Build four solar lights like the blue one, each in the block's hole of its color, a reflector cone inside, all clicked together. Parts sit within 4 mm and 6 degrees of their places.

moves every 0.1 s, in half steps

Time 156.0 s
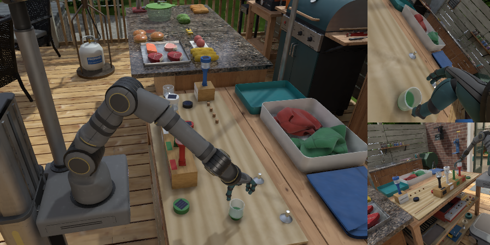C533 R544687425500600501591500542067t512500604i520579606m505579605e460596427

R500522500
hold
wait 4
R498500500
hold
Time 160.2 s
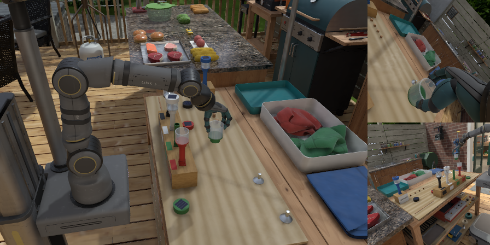C533 R525639454500600499590500543044t512512604i520569606m506569605e424584431

R430460603
R430470605
R428480607
R428492607
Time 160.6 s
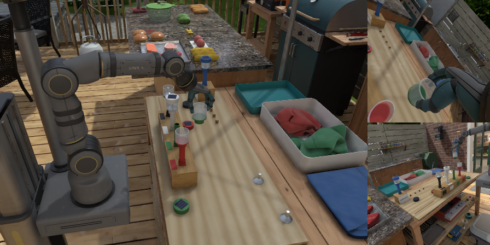C533 R510632475500600499590500543044t512512604i520569606m506569605e416584430

R427504609
R428518607
R433538600
R441556588
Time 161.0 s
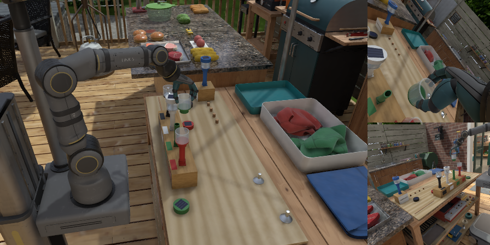C533 R499634492500600499590500543044t512512604i520569606m506569605e415584431

R458566561500500500500
R476566533
R492546512
R498522502
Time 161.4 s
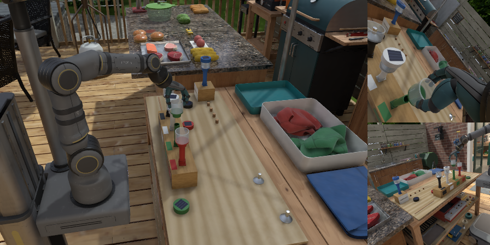C533 R491646503500600499590501543044t512512604i520569606m506569605e416584433

hold
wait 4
R504500497
hold
hold
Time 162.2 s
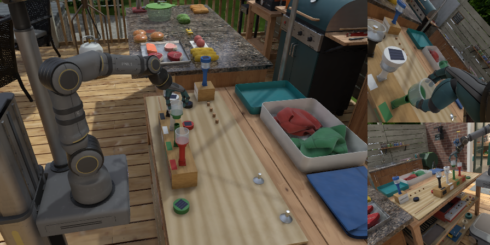C533 R491647503500600499590500543044t512512604i520569606m506569605e417584433

hold
R515524503495500515500
R526548507489500528500
R528552509487500531500
